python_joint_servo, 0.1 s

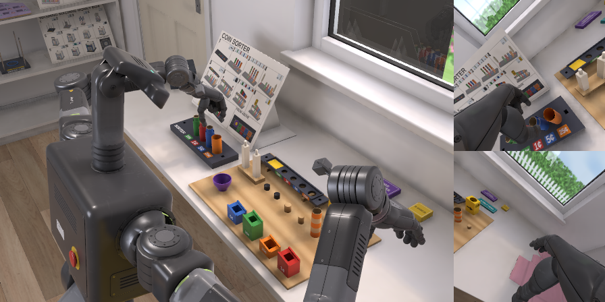R joints 93 85 -50 118 -94 90 -149, 418 -395 274, 0 0 -100, 100 0 0, 96, tips 15 -12 123, 21 106 124, 4 106 125, -13 107 122, -28 104 102. L joints 90 78 -76 104 73 -63 28, 523 416 129, 0 1 -100, -100 0 0, 28, tips 15 -17 124, 15 -77 126, 6 -44 71, -10 -42 62, -22 -41 55. Torso joints 189. Base. Camera -201 -881 985, 43 72 -55, 85 -53 -3
right.servo_j([1.632, 1.491, -0.869, 2.051, -1.634, 1.566, -2.601])
right.gripper.move(0.096)
right.move_thumb(0.015, -0.012, 0.123)
right.move_index(0.021, 0.106, 0.124)
right.move_middle(0.004, 0.106, 0.125)
right.move_ring(-0.013, 0.107, 0.122)
right.move_little(-0.028, 0.104, 0.102)
left.servo_j([1.576, 1.369, -1.324, 1.815, 1.271, -1.101, 0.494])
left.gripper.move(0.028)
left.move_thumb(0.015, -0.017, 0.124)
left.move_index(0.015, -0.077, 0.126)
left.move_middle(0.006, -0.044, 0.071)
left.move_ring(-0.010, -0.042, 0.062)
left.move_little(-0.022, -0.041, 0.055)
torso.move(0.189)
base.move(0.000, 0.000, 0.000)

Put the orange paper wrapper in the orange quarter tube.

left.servo_j([1.600, 1.288, -1.296, 1.894, 1.211, -1.204, 0.640])
left.gripper.move(0.029)
left.move_thumb(0.016, -0.017, 0.124)
left.move_index(0.016, -0.077, 0.125)
left.move_middle(0.006, -0.043, 0.074)
left.move_ring(-0.010, -0.042, 0.064)
left.move_little(-0.022, -0.041, 0.057)
